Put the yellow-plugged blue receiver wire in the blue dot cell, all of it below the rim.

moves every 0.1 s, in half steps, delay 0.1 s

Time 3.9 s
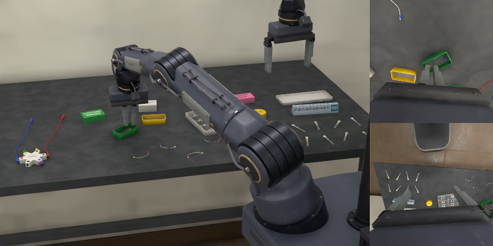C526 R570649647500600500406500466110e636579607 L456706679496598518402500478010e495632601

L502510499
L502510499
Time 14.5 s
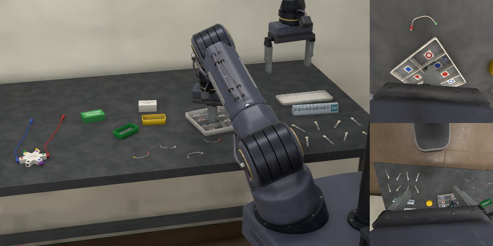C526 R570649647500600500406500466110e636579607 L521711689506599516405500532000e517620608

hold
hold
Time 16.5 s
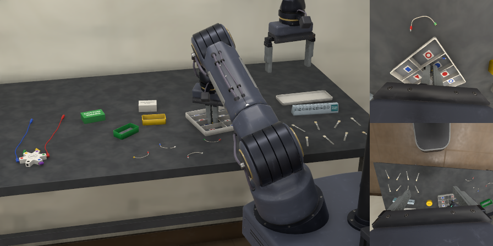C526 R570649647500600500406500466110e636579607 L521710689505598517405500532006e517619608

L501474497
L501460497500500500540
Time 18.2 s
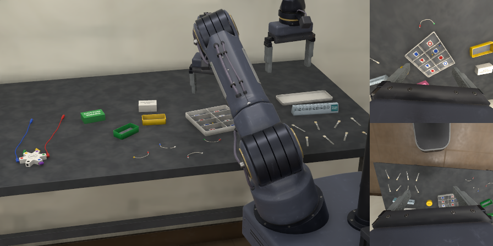C526 R570649647500600500406500466110e636579607 L521686689505598517405500532110e518609602

hold
hold
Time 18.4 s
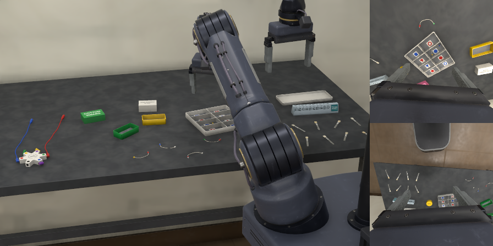C526 R570649647500600500406500466110e636579607 L521686689505598517405500532110e518609602

hold
hold
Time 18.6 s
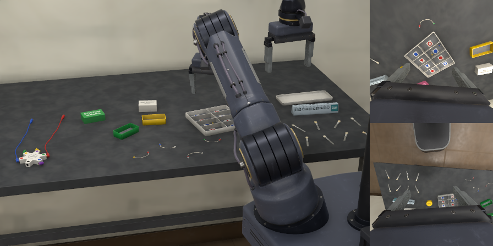C526 R570649647500600500406500466110e636579607 L521686689505598517405500532110e518609602

hold
hold
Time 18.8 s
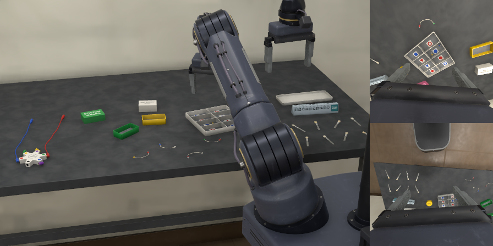C526 R570649647500600500406500466110e636579607 L521686689505598517405500532110e518609602

hold
hold
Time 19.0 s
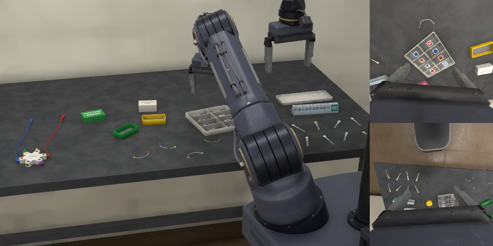C526 R570649647500600500406500466110e636579607 L521686689505598517405500532110e518609602

done
